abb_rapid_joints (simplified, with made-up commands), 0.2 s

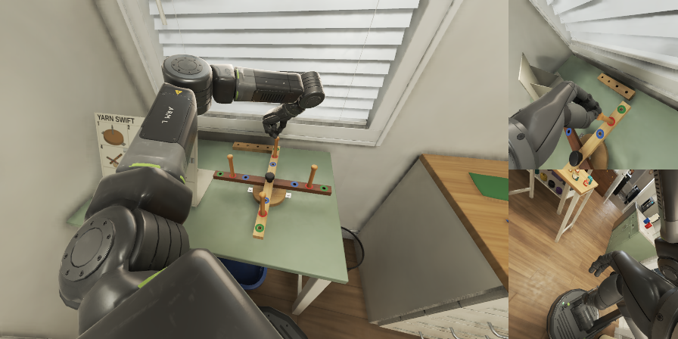R joints 138 59 -127 134 -52 110 33, 222 -305 1041, 0 -1 -100, -83 -56 0, 44, tips 15 17 125, 24 76 126, 6 76 125, -10 40 66, -21 39 60. L joints 113 46 -118 82 76 -102 136, 526 417 1000, 10 3 -99, 22 -98 0, 0, tips 15 -48 122, 24 -49 125, 5 -45 122, -10 -40 61, -21 -40 55. Torso joints 289. Base. Head 45 43. Camera 70 58 1383, 49 52 -70, 71 -70 -3
T_ROB_R: MoveAbsJ [138.4,58.8,-126.9,133.7,-51.7,110.3,32.7], v10, fine, tool0;
T_ROB_R: g_MoveTo 44.0;
T_ROB_R: Set_thumb [14.9,17.0,124.8];
T_ROB_R: Set_index [23.6,75.9,125.8];
T_ROB_R: Set_middle [5.9,76.1,125.4];
T_ROB_R: Set_ring [-9.6,40.1,66.2];
T_ROB_R: Set_little [-21.1,38.7,59.7];
T_ROB_L: MoveAbsJ [112.9,46.0,-118.2,82.3,75.9,-102.1,135.7], v10, fine, tool0;
T_ROB_L: g_MoveTo 0.0;
T_ROB_L: Set_thumb [14.9,-48.0,122.0];
T_ROB_L: Set_index [23.9,-48.8,124.6];
T_ROB_L: Set_middle [4.6,-45.0,122.4];
T_ROB_L: Set_ring [-9.9,-40.5,60.7];
T_ROB_L: Set_little [-21.1,-39.5,54.7];
Set_torso [288.8];
Set_base [0.0,0.0,0.0];
Set_head [45.3,42.8];

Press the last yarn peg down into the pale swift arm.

T_ROB_R: MoveAbsJ [138.5,58.7,-126.8,133.6,-51.6,110.3,32.7], v10, fine, tool0;
T_ROB_R: Set_thumb [15.1,17.0,124.8];
T_ROB_R: Set_index [23.6,75.9,125.9];
T_ROB_R: Set_middle [5.9,76.1,125.5];
T_ROB_R: Set_ring [-9.7,40.2,66.6];
T_ROB_R: Set_little [-20.6,38.8,59.1];
T_ROB_L: MoveAbsJ [113.1,46.0,-118.0,82.1,76.2,-102.5,135.0], v10, fine, tool0;
T_ROB_L: Set_thumb [20.0,-77.1,104.1];
T_ROB_L: Set_index [18.4,-32.2,116.5];
T_ROB_L: Set_middle [4.3,-32.9,114.7];
T_ROB_L: Set_ring [-9.9,-41.0,58.0];
T_ROB_L: Set_little [-20.9,-39.7,53.2];
Set_base [-0.1,-0.1,0.0];
